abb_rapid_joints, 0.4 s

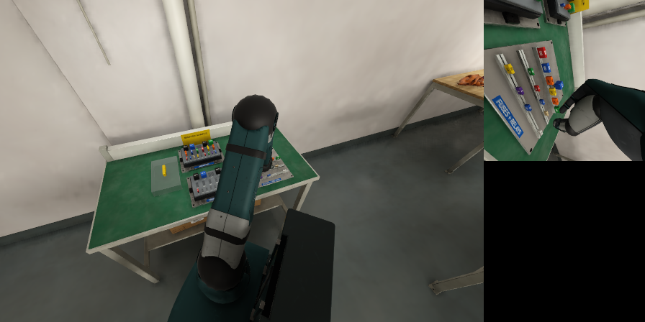R joints 87 37 121 -29 -54, 74 -563 913, -47 -43 -77, 69 -72 -1, 6, tips 15 32 124, 15 62 126, 6 44 74. Torso joints 666. Base. Head -68 46. Camera -29 98 1618, 26 -64 -72, -93 -38 0
MoveAbsJ [86.8,36.6,121.2,-29.3,-54.4], vmax, fine, tool0;
g_MoveTo 6.2;
Set_thumb [14.6,31.9,124.1];
Set_index [15.2,62.1,125.6];
Set_middle [6.3,44.1,73.9];
Set_torso [665.5];
Set_base [0.0,0.0,0.0];
Set_head [-67.9,46.1];

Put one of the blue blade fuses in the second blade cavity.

MoveAbsJ [86.6,37.6,120.9,-30.0,-54.4], vmax, fine, tool0;
g_MoveTo 6.1;
Set_thumb [14.7,31.7,124.1];
Set_index [14.9,62.1,125.6];
Set_middle [6.2,44.1,73.3];
Set_base [4.0,0.0,-0.3];
Set_head [-67.7,46.0];
